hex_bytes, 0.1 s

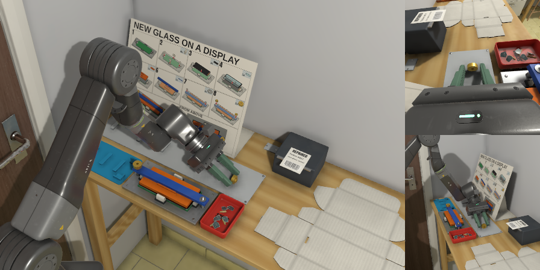R 104 1035 905, 72 54 -43, -51 0 -86, 35. Camera 1051, 2 69 72, 100 -2 0

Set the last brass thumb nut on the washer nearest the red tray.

801809804800800800FFE
